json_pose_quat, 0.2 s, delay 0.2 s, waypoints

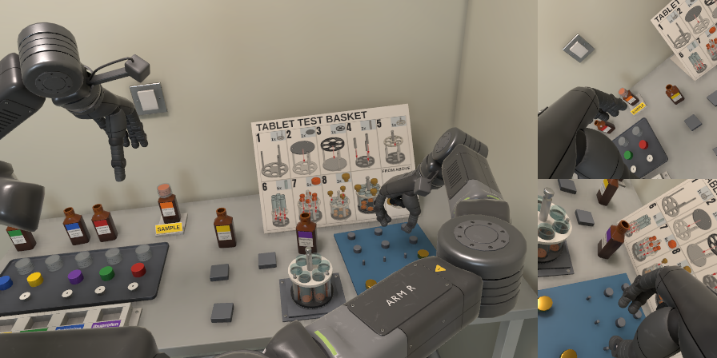R 548 -492 135, 0 0 -100, 66 75 0, 35, tips 15 22 124, 24 72 125, 6 73 125, -10 40 66, -22 39 59. L 437 -12 407, 0 0 -100, -100 0 0, 96, tips 15 12 123, 21 -106 124, 4 -106 125, -13 -107 122, -28 -104 102. Base. Camera -198 -300 721, 85 8 -51, 2 -99 -11
{"right": {"position": [0.548, -0.492, 0.135], "rotation": [0.001, -0.350, -0.937, -0.002], "gripper": 0.035, "thumb": [0.015, 0.022, 0.124], "index": [0.024, 0.072, 0.125], "middle": [0.006, 0.073, 0.125], "ring": [-0.010, 0.040, 0.066], "little": [-0.022, 0.039, 0.059]}, "left": {"position": [0.437, -0.012, 0.407], "rotation": [0.001, 0.708, -0.706, 0.001], "gripper": 0.096, "thumb": [0.015, 0.012, 0.123], "index": [0.021, -0.106, 0.124], "middle": [0.004, -0.106, 0.125], "ring": [-0.013, -0.107, 0.122], "little": [-0.028, -0.104, 0.102]}, "base": [0.000, 0.000, 0.000]}

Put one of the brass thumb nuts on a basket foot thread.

{"right": {"position": [0.561, -0.549, 0.088], "rotation": [-0.003, -0.490, -0.872, 0.000], "thumb": [0.015, 0.021, 0.124], "index": [0.024, 0.071, 0.125], "little": [-0.022, 0.039, 0.060]}, "left": {"rotation": [0.001, 0.708, -0.707, 0.000]}}
